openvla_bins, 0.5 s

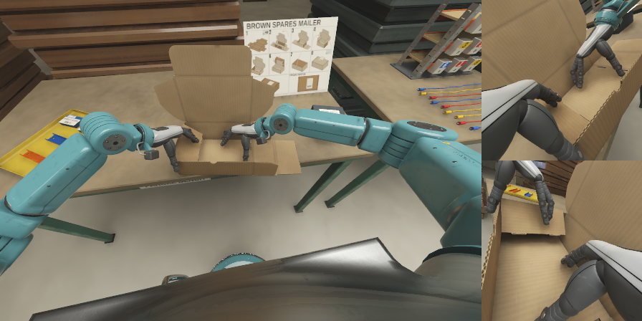R -26 -35 596, -32 72 61, -72 -60 33, 96, tips 16 -13 123, 21 102 125, 4 107 125. L -179 -24 527, 23 58 78, -35 80 -49, 96, tips 16 15 122, 21 -106 124, 5 -105 126. Base. Head -10 56. Camera 1310, 0 -56 -83

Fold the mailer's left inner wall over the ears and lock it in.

128 128 128 128 128 128 255 127 129 128 128 128 128 127 128 129 126 131 132 123 64 158 255 127 127 128 128 128 128 127 127 127 128 128 128 128 128
